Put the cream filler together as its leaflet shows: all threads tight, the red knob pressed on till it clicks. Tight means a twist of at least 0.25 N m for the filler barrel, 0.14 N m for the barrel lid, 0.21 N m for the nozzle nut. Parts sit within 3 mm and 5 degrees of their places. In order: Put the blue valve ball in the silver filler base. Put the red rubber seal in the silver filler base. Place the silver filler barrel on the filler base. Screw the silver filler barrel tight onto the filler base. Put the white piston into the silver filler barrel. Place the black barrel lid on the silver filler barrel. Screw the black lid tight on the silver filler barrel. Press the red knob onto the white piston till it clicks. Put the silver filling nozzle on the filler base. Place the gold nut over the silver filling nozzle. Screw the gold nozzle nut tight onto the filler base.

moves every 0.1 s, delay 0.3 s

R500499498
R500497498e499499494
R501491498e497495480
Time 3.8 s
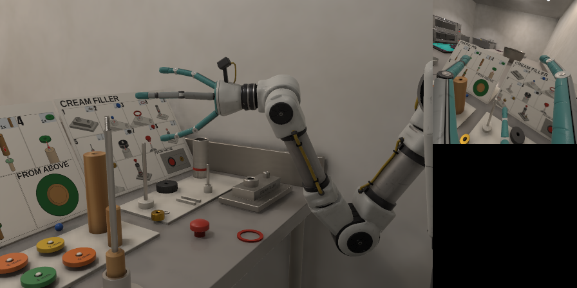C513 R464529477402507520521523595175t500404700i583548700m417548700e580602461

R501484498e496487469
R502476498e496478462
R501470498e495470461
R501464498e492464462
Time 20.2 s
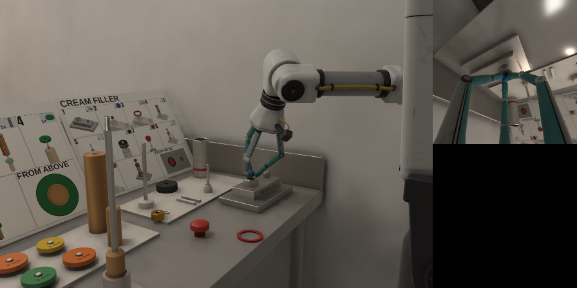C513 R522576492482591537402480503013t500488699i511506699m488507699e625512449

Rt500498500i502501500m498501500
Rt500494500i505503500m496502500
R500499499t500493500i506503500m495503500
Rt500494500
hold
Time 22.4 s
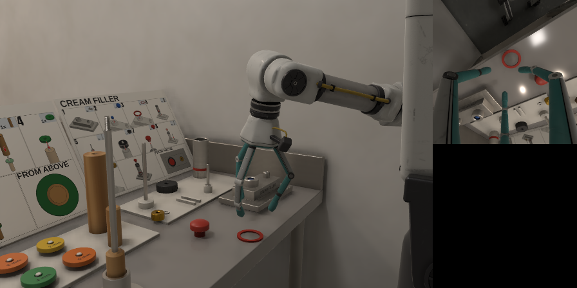C513 R518583447492599510400492505073t500457699i537521699m463521699e614527445

R500502495
hold
hold
hold
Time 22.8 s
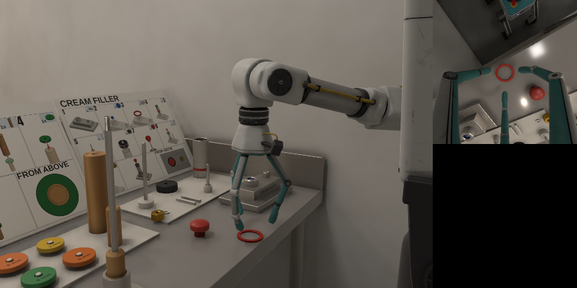C513 R517586440500600501400499505073t500457699i537521699m463521699e607529447

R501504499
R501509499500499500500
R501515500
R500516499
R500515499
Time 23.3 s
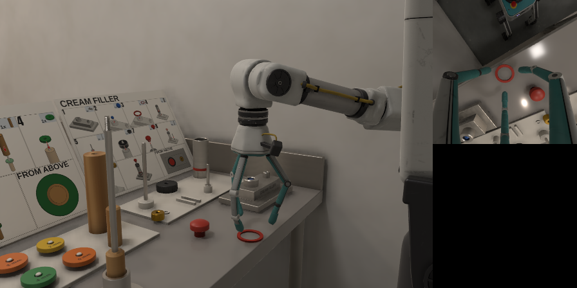C513 R517587440500600500400500505073t500457699i537521699m463521699e607529447

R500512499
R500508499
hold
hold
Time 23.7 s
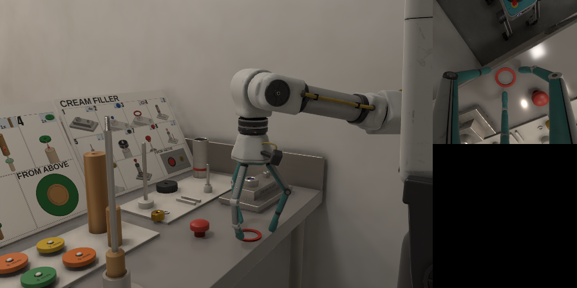C513 R517591440500600500400500504073t500457699i537521699m463521699e607530446

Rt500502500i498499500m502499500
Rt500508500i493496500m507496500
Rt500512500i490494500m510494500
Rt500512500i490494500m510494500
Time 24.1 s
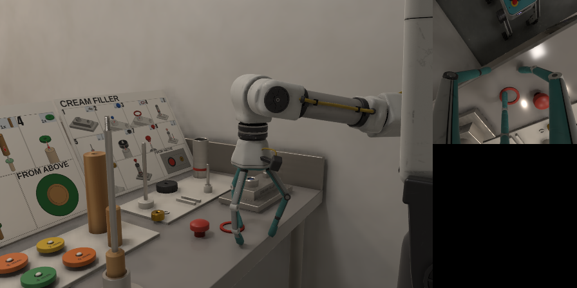C513 R517594441500600500400500504074t500457699i537521699m463521699e608531445

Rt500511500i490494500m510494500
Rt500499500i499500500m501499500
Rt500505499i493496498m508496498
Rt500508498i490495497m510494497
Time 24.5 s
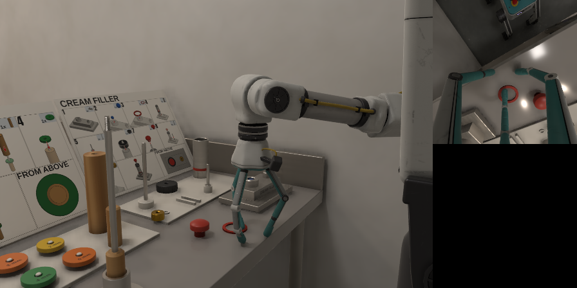C513 R517594441500600500400500504052t500469699i528516699m471516699e608531445

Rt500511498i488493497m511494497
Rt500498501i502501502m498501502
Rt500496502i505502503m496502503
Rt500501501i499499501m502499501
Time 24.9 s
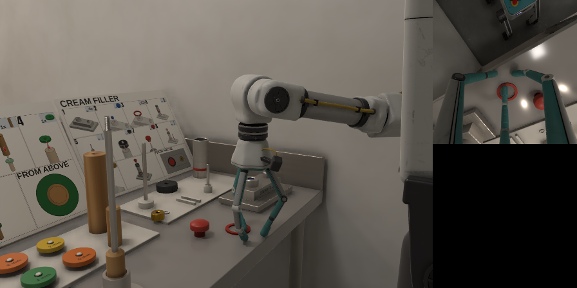C513 R517594440500600500400500504032t500476698i519511698m481511698e608531445

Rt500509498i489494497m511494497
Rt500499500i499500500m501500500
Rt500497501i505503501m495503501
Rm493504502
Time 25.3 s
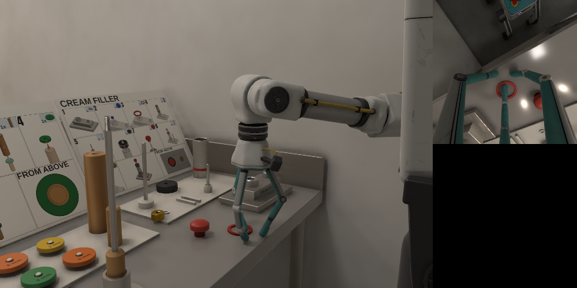C513 R517594441500600500400500504031t500477699i518510699m481511699e608531445

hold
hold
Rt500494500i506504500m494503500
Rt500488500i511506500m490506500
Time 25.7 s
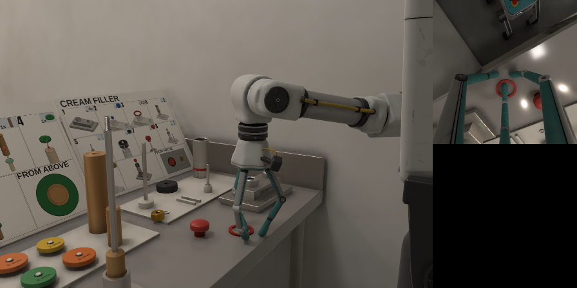C513 R517594441500600500400500504030t500478699i518510699m482511699e608531445

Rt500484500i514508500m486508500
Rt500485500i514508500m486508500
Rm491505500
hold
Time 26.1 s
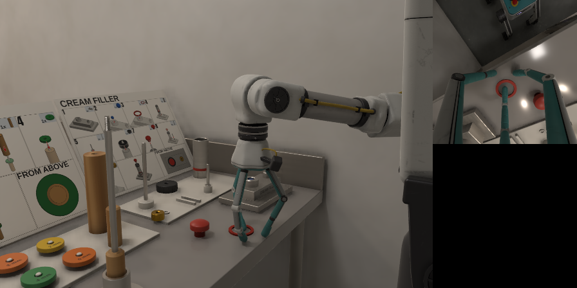C513 R517594441500600500400500504049t500469699i526515699m474515699e608531445

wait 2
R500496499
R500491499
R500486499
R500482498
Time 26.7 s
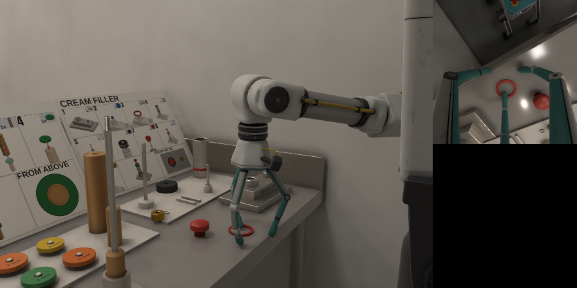C513 R517594441500600500400500504074t500457699i538522699m463522699e608531445

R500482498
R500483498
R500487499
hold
